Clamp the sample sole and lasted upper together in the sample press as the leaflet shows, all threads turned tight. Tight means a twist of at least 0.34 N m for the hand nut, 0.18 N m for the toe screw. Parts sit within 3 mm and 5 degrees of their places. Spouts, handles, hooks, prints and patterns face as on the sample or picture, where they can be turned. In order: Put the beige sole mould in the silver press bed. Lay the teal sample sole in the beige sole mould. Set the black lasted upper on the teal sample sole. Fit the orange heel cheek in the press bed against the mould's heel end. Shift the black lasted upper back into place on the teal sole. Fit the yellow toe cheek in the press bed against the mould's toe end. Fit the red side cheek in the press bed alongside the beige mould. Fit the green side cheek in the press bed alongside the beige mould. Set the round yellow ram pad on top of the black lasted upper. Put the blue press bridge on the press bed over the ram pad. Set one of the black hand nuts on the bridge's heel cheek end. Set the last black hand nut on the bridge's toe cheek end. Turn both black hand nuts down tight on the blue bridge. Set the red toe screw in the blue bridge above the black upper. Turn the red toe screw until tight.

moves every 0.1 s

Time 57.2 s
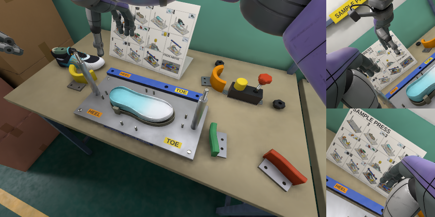C554 R463556345490599506537498593090t515494624i521599625m504599625r488600622e534514303 L419548304519594528446534423096t515512623i521394624m504394625r487393622e375529203 E500554

B526536500
B528538500
B528538500
B528538500
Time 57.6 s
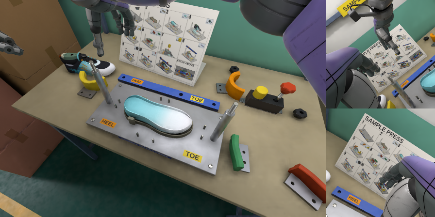C554 R463556345490599506537498593090t515494624i521599625m504599625r488600622e535514303 L419548304519594528446534423096t515512623i521394624m504394625r487393622e376529203 E500554

B527537500
B525534500
B523531500
B520527500
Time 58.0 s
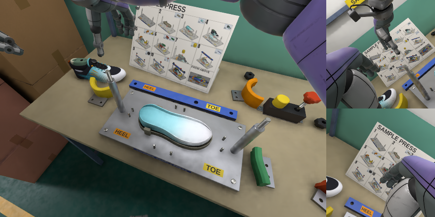C554 R463556345490599506537498593090t515494624i521599625m504599625r488600622e534514303 L419548304520594528446534423096t515512623i521394624m504394625r487393622e375529204 E500554

B517523500
B512517500
B508511500
hold
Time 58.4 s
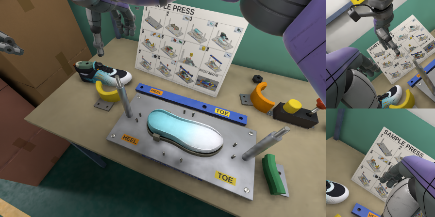C554 R463556345490599506537498593090t515494624i521599625m504599625r488600622e533514304 L419548304520594528446534423096t515512623i521394624m504394625r487393622e374529204 E500554

hold
hold
hold
hold
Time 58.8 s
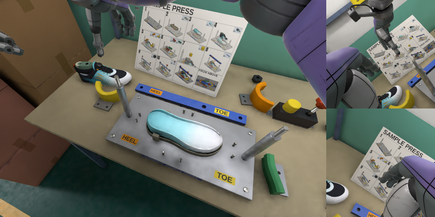C554 R463556345490599506537498593090t515494624i521599625m504599625r488600622e533514305 L419548304519594528446534423096t515512623i521394624m504394625r487393622e373529205 E500554

hold
hold
hold
R506499497501498499500i500499500m500499500 L501503506499499500500t500499500r500504500
R515499494503496498500 L501508514499498500500t500491503i500505502m500503501
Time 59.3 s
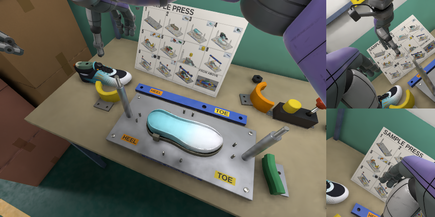C554 R464556345490599506537498593090t515494624i521599625m504599625r488600622e534514305 L419549305519594528446534423096t515512623i521394624m504394625r487394622e373529206 E500554

R529498489506494497500 L502515527497495500500t500499501i500502501m500502500r500502500
R540497485509491496500 L504521537496493500500t500500501i500502501m500503500
R549496482511488496500e558494497 L505525546496492500500
R553496482511487496500e564492491 L505527548496492500500
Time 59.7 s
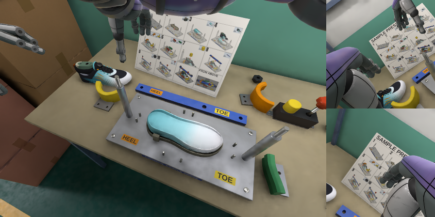C554 R479555340494598517525485596089t515495624i521598625m504598625r488600622e551513305 L420556318518595525453530417096t515509624i521398625m504397625r488396622e370527219 E500554

R555496483510487496500 L504528549496491499500
R556496486508486496500 L504528549497491499500
R556496491507485497500 L504527550497491499500
R557496493506485498500e574506461 L504528550497491499500
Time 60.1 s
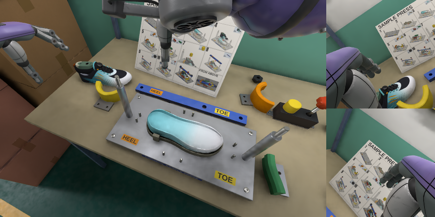C554 R501553334494596529505471596089t515495624i521598625m504598625r488600622e579513297 L421567338517596521464526411096t515509624i521398625m504397625r488396622e371531240 E500554

R557496493504486498500 L504528550496491500500e512509550
R557495492503486498500 L504528550495491500500e516510550
R557496491501487499500 L504527551494491500500e520510550
R557497490500488499500 L504530551492491500500
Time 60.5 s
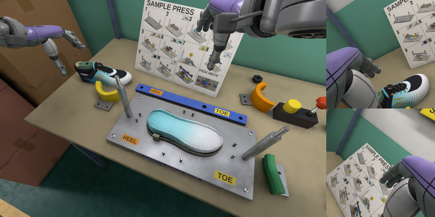C554 R524551331490594532485467593089t515495624i521598625m504598625r488600622e607517275 L423579358516598515475519405096t515509624i521398625m504397625r488396622e377535260 E500554

R556496488500488499500 L503527551490492500500
R555496485500488498500 L503528550489492500500
R555496480500488498500 L503530545489493500500
R553496477500488499500 L503532536491495501500
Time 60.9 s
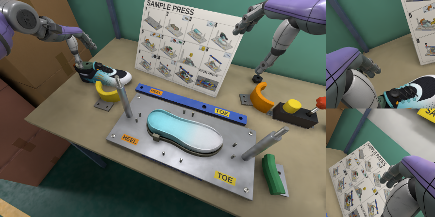C554 R546550325486594530469467589089t515495624i521598625m504598625r488600622e621525246 L424591377515599502485504401096t515509624i521398625m504397625r488396622e391540281 E500554

R550496472500487499500 L501528522494497501500
R546496468501487499500 L500520508
R542496466502488499500e495521442 L499511502
R538497467501489499500e493521455
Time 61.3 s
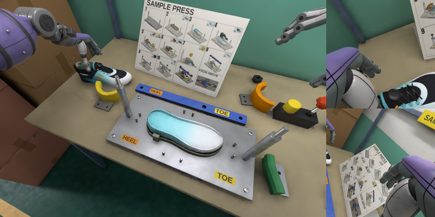C554 R565548313482594529454466582089t515495624i521598625m504598625r488600622e622533219 L425599382515599497488499401096t515509624i521398625m504397625r488396622e399544288 E500554

R528499475500491499500
R518500484500493499500
R508500492
R503500497
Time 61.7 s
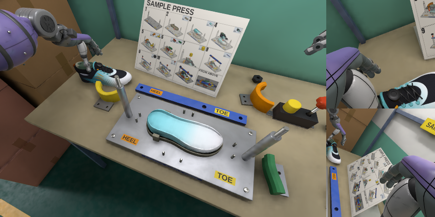C554 R573547305480594529446465576089t515495624i521598625m504598625r488600622e620538209 L425600383514599497488499401096t515509624i521398625m504397625r488396622e399544288 E500554

hold
hold
L499507500
L499516500
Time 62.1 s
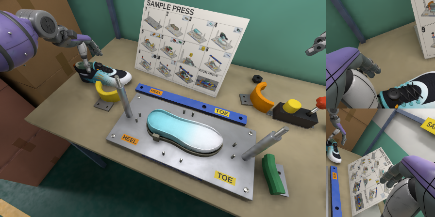C554 R573547305480594528446465577089t515495624i521598625m504598625r488600622e620538210 L424601382514599497488499401096t515509624i521398625m504397625r488396622e399544288 E500554

L500529500e505510501
L500536500e508514503
L500537500e509516502
L500532500e509515502
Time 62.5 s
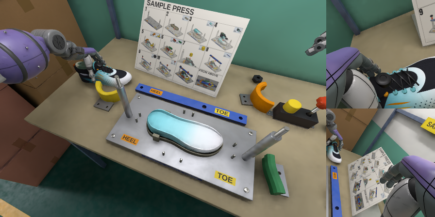C554 R573547305480594528446466577089t515495624i521598625m504598625r488600622e620538209 L424615382515599497488499401096t515509624i521398625m504397625r488396622e402549288 E500554

L500525500e508512502
L500517500e506509501
L500509500501500500500e503505500
hold
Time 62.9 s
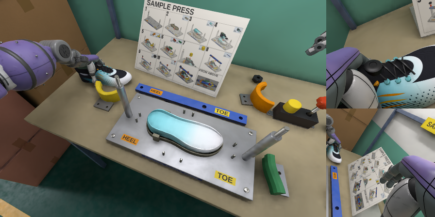C554 R573547305480594528446466577089t515495624i521598625m504598625r488600622e620538210 L424621383515599498488500401096t515509624i521398625m504397625r488396622e404553289 E500554

hold
hold
Lt500496501i500503500m500502500r500503500
L500500501t500490501i500508500m500508500r500508500
Lt500487500i500512500m500512500r500512500
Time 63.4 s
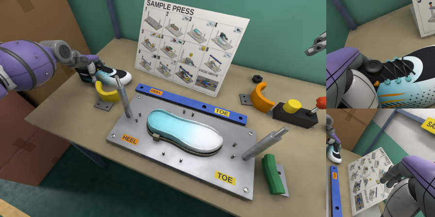C554 R573547305480594528446466577089t515495624i521598625m504598625r488600622e620538210 L424621383515599498488500401089t515505625i521402626m504400625r488400622e404553289 E500554

Li500511500m500512500r500512500
Lt500492499i500511500m500512500r500512500
Lt500489500i500511500m500512500r500512500
L500500500499500499500t500497500i500499500m500501500r500503500
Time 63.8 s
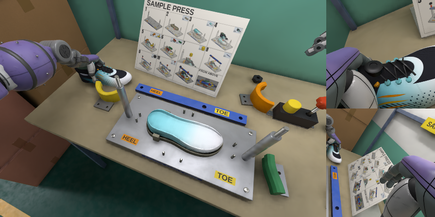C554 R573547305480594528446466577089t515495624i521598625m504598625r488600622e620538210 L424621383515599498488500401067t516496624i521414626m504414626r488414622e405553289 E500554

Lt500480499i500506500m500502499
L500500500500500500500t501463495i500514499m500506499r500503500
L500500500t502452489i499523497m500511498r500505500
Lt502454490m500512498
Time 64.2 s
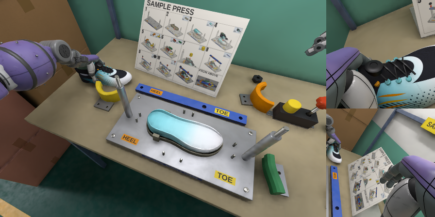C554 R573547305480594528446466577089t515495624i521598625m504598625r488600622e620538210 L424621383515599498487500401065t516493624i521414626m504413625r487413622e405553289 E500554

Lt502454489i499525497m500514498
hold
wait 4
L500500500
L500496500
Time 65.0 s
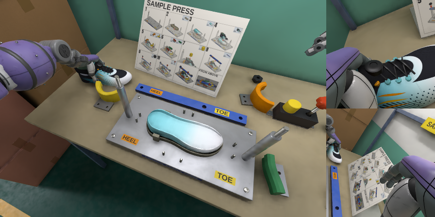C554 R573547305480594528446466577089t515495624i521598625m504598625r488600622e620538210 L424621383515599498488499401064t516493625i520414626m503413625r487413622e405553289 E500554

L500490500
L500479501
L501470501
L500469500
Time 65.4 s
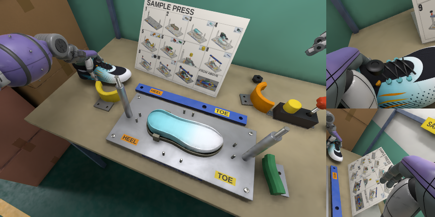C554 R573547305480594528446466577089t515495624i521598625m504598625r488600622e620538209 L425615383515599498487499401064t516493625i520414626m503413625r487413622e402550288 E500554

L500476500
L500486500t501455489m501514498r501507499
hold
hold
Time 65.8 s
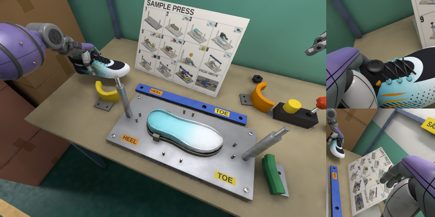C554 R573547305480594528446466577089t515495624i521598625m504598625r488600622e620538209 L425609383515599498488499401064t516493625i520414626m503413625r487413621e400548288 E500554

hold
B499501499
B496504498
B493506497
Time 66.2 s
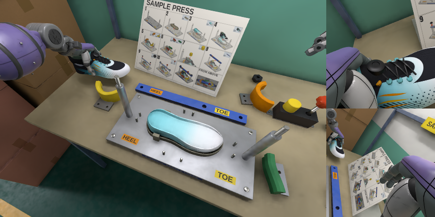C554 R573547305480594528446466577089t515495624i521598625m504598625r488600622e620538210 L424609382515599497488499401064t515493625i520414626m503413625r487413621e400548288 E500554

hold
L499498499
hold
hold
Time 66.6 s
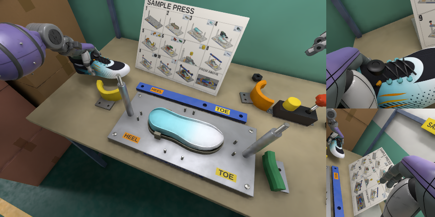C554 R573547305480594528446466577089t515495624i521598625m504598625r488600622e620538209 L424609383515599497487499401064t515493625i520414626m503413625r487413621e400548287 E500554

hold
hold
Lt500455489r501507500
hold
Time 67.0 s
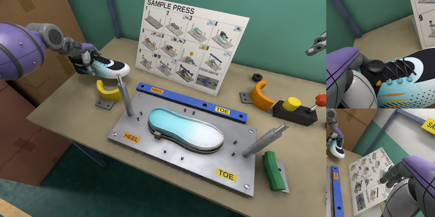C554 R573547305480594528446466577089t515495624i521598625m504598625r488600622e620538209 L424609383515599498488499401064t515493624i520414626m503413625r487413621e401548288 E500554

hold
hold
L500491499
L501482499
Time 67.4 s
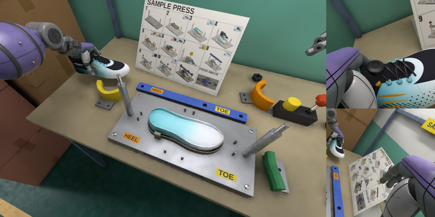C554 R573547305480594528446466577089t515495624i521598625m504598625r488600622e620538209 L424607382515599498488499401064t514493624i520414626m504413625r487412621e400547288 E500554

L503466498
L508455494500501500500
L513447489
L519449483500502500500
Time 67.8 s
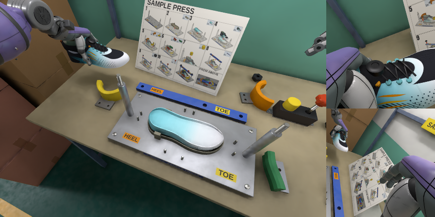C554 R573547305480594528446466577089t515495624i521598625m504598625r488600622e620538209 L428590379515599498487500401064t514493624i520414626m504413625r487412621e396541286 E500554

L524449480500503500500t503455489e488477492
L527453477500503500500e490478493
L529455476500503500500e492480493
L530456474500503500500e496482497
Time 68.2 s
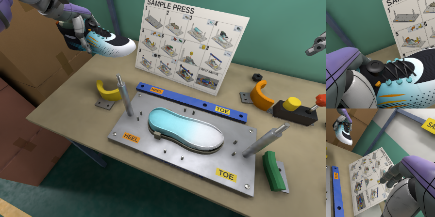C554 R573547305480594528446466577089t515495624i521598625m504598625r488600622e620538209 L439571370514599498483500402064t514493624i520414626m504413625r487412621e392532282 E500554

L533462472499503500500e498484498
L537471469499504500500e500487500
L541482466500504501500e501492501
L543489465500504501500e502495502
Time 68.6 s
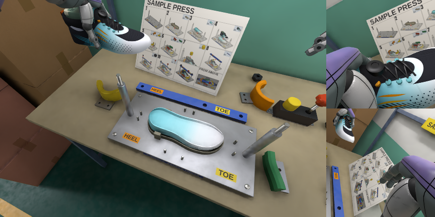C554 R573547305480594528446466577089t515495624i521598625m504598625r488600622e620538209 L455561357512599497478500402064t514493624i520414626m504413625r487412621e391527281 E500554

L545496463500505500500e504496504
L544498463500505500500e506496506
L544499463500505500500e511496510
L544499464499504500500e514496513
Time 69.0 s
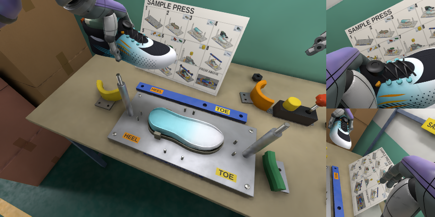C554 R573547305480594528446466577089t515495624i521598625m504598625r488600622e620538210 L472561343512599497472500404064t514493624i520414626m504413625r487412621e393526284 E500554

L544501463500504500500t504455489r500507500e516495514
L544506463500504501500
L542512465500504500500
L540519466500504500500
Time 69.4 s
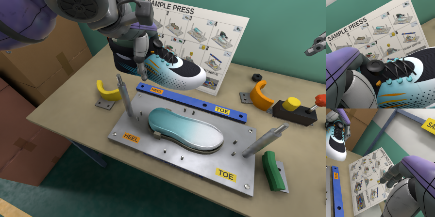C554 R573547305480594528446466577089t515495624i521598625m504598625r488600622e620538210 L490565328511599497467500406064t515493625i520414626m504413625r487413622e401526291 E500554

L538526468500504500500
L536532469499504500500
L531537474499504500500e528518515
L526542478500503500500e525521512
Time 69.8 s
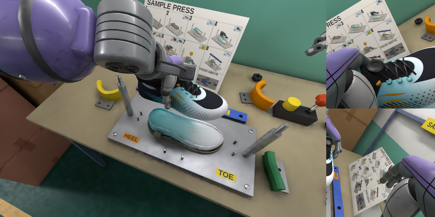C554 R573547305480594528446466577089t515495624i521598625m504598625r488600622e620538209 L504579316510599496462500408064t515493625i520414626m504413625r487413622e412531298 E500554

L519546484500502500500e520528507
L512544490e513529502
L505536495e506523499
L502524498e502515498
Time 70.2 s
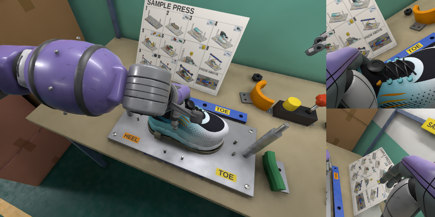C554 R573547305480594528446466577089t515495624i521598625m504598625r488600622e620538209 L508596312510599496461500408064t516493625i520414626m504413625r487413622e418542299 E500554

L500509500e500506499
hold
hold
hold
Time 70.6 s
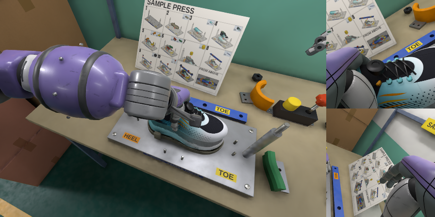C554 R573547305480594528446466577089t515495624i521598625m504598625r488600622e620538209 L509597312510599496461500408064t516493625i520414626m504413625r487413622e418544299 E500554

L499499500
hold
L500501500t501455488i500525496
L500504501
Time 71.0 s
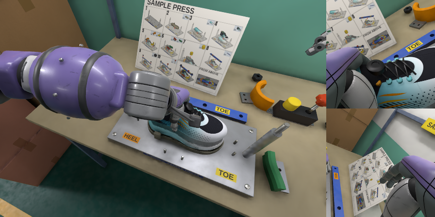C554 R573547305480594528446466577089t515495624i521598625m504598625r488600622e620538209 L508598312510599496461500408064t515492624i521414626m504413625r487413622e418544299 E500554

L500509501
L500511501501500499500
L500512500
L499511500
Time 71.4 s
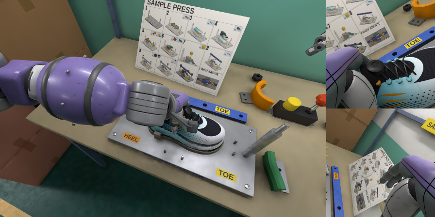C554 R573547305480594528446466577089t515495624i521598625m504598625r488600622e620538210 L508603313511599496461501408064t515492624i521414626m504413625r487413622e418548298 E500554

L499510501
L500508501
L500505500
hold
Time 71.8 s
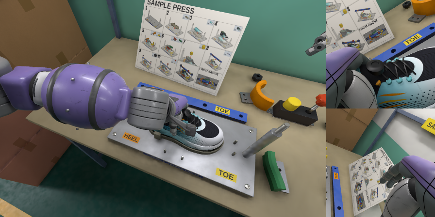C554 R573547305480594528446466577089t515495624i521598625m504598625r488600622e620538210 L508606313511599496461501408064t515492624i521414626m504413626r487413622e418550298 E500554

hold
L500501499t500466494i500519498m501511499r501505500
Lt500488500i500507500m500504500r500502500
Lt500501500i500499500m500499500r500499500
Lt500501500i500499500m500499500r500499500
Lt500501500i500498500m500498500r500498500
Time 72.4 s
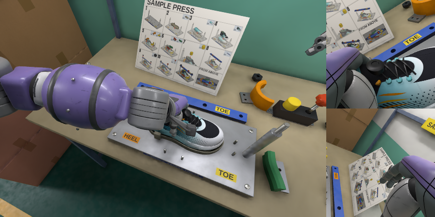C554 R573547305480594528446466577089t515495624i521598625m504598625r488600622e620538210 L508606313511599496461501408069t515495624i521411626m504410626r487411622e418550298 E500554

Lt500501500i500498500m500498500r500498500
Lt500505499i500495500m500495500r500495500
Lt500508500i500492500m500492500r500492500
Lt500505500i500494500m500494500r500494500
Lt500501500i500498499m500499499r500499500
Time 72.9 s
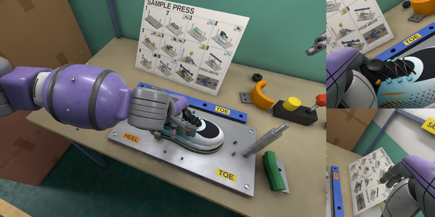C554 R573547305480594528446466577089t515495624i521598625m504598625r488600622e620538210 L508606313511599496461501408084t515502624i521404626m504403626r487403622e418550298 E500554

Li500502500m500502500r500502500
Li500503500m500503500r500503500
Lt500499500
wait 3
L500499500
L500495500
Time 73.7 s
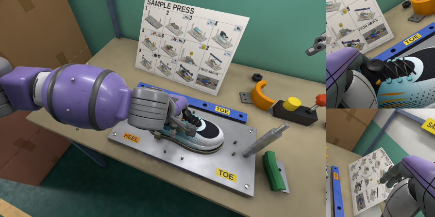C554 R573547305480594528446466577089t515495624i521598625m504598625r488600622e620538210 L508606313511599496461501408079t515500624i521407625m504406626r487406622e418550298 E500554

L500489500e500490502
L500479500
L500471500
L500464500
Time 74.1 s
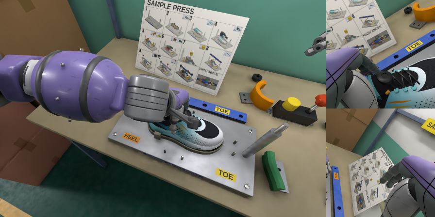C554 R573547305480594528446466577089t515495624i521598625m504598625r488600622e620538210 L508598313511599496461501408079t515500624i521407625m504406626r487406622e418546299 E500554

L500461500e500475505
L500468500
L500479500
L501489500
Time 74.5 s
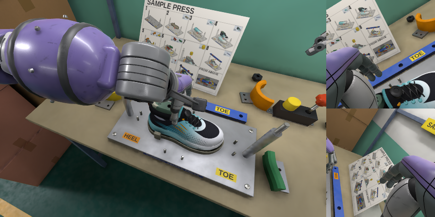C554 R573547305480594528446466577089t515495624i521598625m504598625r488600622e620538210 L508585313511599496461501408079t515500624i521407625m504406626r487406622e417538300 E500554

hold
hold
hold
B500498500
B502494500
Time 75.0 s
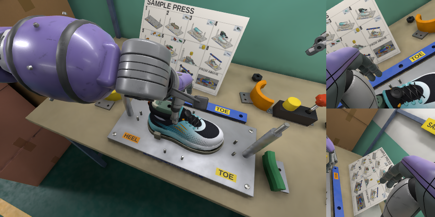C554 R573547305480594528446466577089t515495624i521598625m504598625r488600622e620538210 L509585313511599496461501408079t515500624i521407625m504406626r487406622e418537300 E500554

B504488500
B505481500
B506474500
B508469499
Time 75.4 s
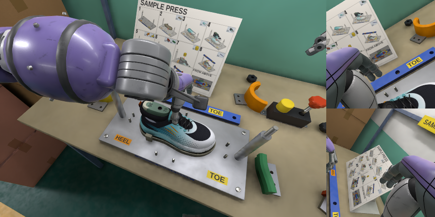C554 R573547305480594528446466577089t515495624i521598625m504598625r488600622e619538209 L509585313511599496461501408079t515500624i521407625m504406626r487406622e416537300 E500554

B509466499
B510464500
B510463500
B510463500
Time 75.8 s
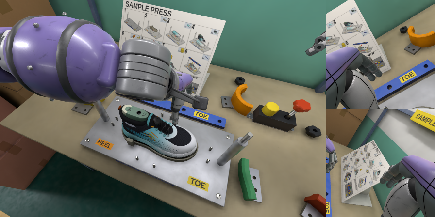C554 R573547305480594528446466577089t515495624i521598625m504598625r488600622e618538209 L509585313511599496461501408079t515500624i521407625m504406626r487406622e416537300 E500554

L500500500 B509465499
B508469500
B507473500
B505479500
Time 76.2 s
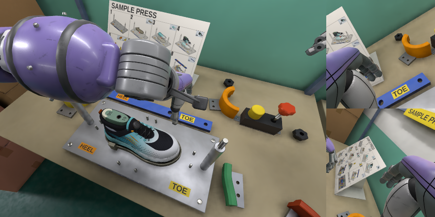C554 R573547305480594528446466577089t515495624i521598625m504598625r488600622e619538209 L508585313511599496461501408079t515500624i521407625m504406626r487406622e416537300 E500554

B504486499
B502493500
hold
B500499500
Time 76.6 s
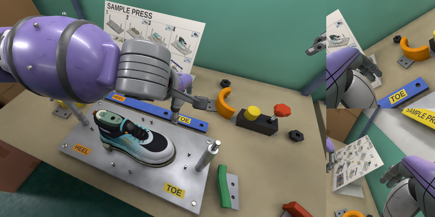C554 R573547305480594528446466577089t515495624i521598625m504598625r488600622e620538210 L508585313511599496461501408079t515500624i521407625m504406626r487406622e418537300 E500554

hold
B501497500
B501496500
B501494500
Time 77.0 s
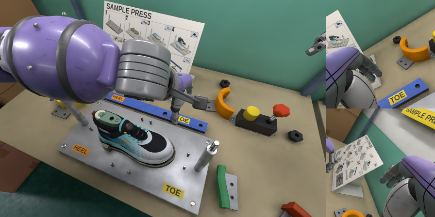C554 R573547305480594528446466577089t515495624i521598625m504598625r488600622e620538209 L508585313511599496461501408079t515500624i521407625m504406626r487406622e417537300 E500554

B501494500
B502493500
B502493500
B502492500
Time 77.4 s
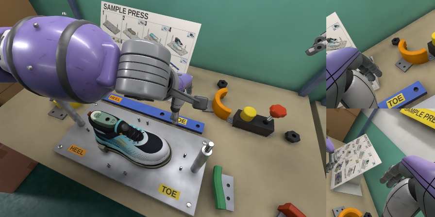C554 R573547305480594528446466577089t515495624i521598625m504598625r488600622e620538209 L508585313511599496461501408079t515500624i521407625m504406626r487406622e417537300 E500554

B502492500
B503491500
B503490500
B503489500
